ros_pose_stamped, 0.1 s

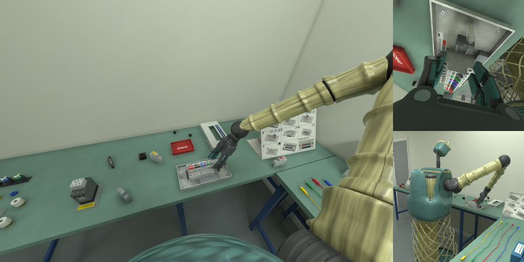R 553 -265 83, 1 48 -88, -100 2 0, 61. Base. Camera 133 -27 675, 75 -23 -62, -30 -96 0
pose: {position: {x: 0.5526, y: -0.2647, z: 0.0828}, orientation: {x: -0.676, y: 0.693, z: 0.175, w: 0.177}}
gripper: {position: 0.0606}
base: {forward: 0.0000, left: 0.0000, turn_left: 0.000}

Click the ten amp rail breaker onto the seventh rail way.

pose: {position: {x: 0.5526, y: -0.2662, z: 0.1264}, orientation: {x: -0.677, y: 0.693, z: 0.175, w: 0.176}}
